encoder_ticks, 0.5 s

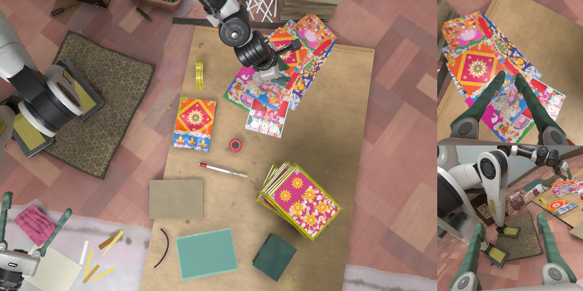R joints 95 32 -110 77 -35 56 -155, 345 -81 305, -61 78 -14, 77 53 -36, 124. L joints 27 32 0 68 -2 -35 -105, 406 684 87, 26 42 -87, 86 -52 0, 24. Torso joints 21. Camera 583 293 1138, -11 8 -99, 60 80 0
3127,2406,794,2924,1655,2687,288,124,2354,2411,2050,2824,2031,1653,849,24,21

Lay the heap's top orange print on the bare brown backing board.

3127,2406,794,2924,1655,2687,288,124,2382,2401,2028,2767,2046,1686,841,24,21
